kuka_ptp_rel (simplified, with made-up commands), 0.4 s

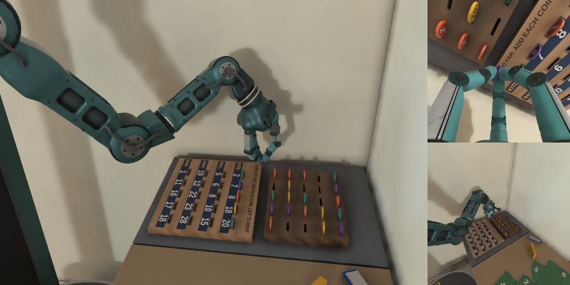R joints -49 30 89 -24 -83 -146, 457 362 81, 6 5 -100, -98 -18 -7, 1, tips 0 -11 153, 7 4 150, -6 4 151. Torso joints 523. Base. Camera 679 -511 628, -32 81 -49, 94 35 -4

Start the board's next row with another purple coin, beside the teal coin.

PTP_REL {A1 -7.20, A2 -7.71, A3 11.79, A4 -4.13, A5 -8.12, A6 2.51}
GRIP(0.0)
SET_thumb({thumb_x 0.0, thumb_y 0.3, thumb_z -1.1})
SET_index({index_x 1.0, index_y -1.0, index_z 0.0})
SET_middle({middle_x -1.0, middle_y -1.0, middle_z 0.0})
